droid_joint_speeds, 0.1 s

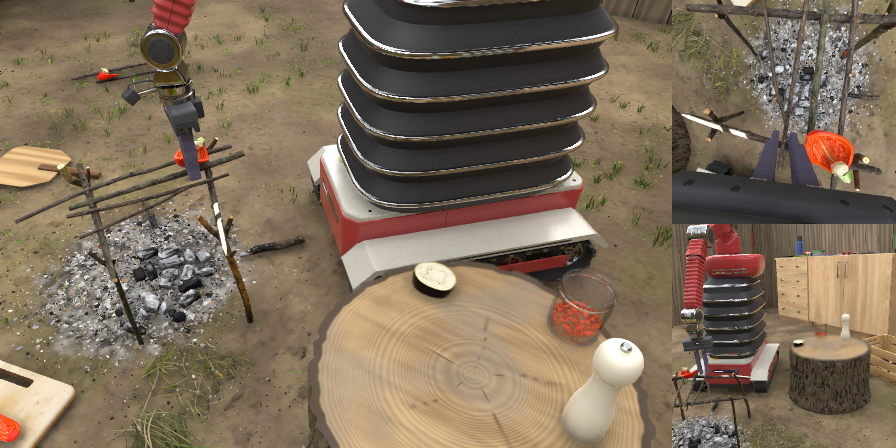R joints 1 98 58 8 26 -19, 601 5 298, -3 6 -100, 19 -98 -6, 18. Camera 536 1009 968, -18 -74 -65, -97 24 1

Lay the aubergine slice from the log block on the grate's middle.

[-0.10, -0.62, 0.78, 0.03, -0.14, -0.19, 0.55]
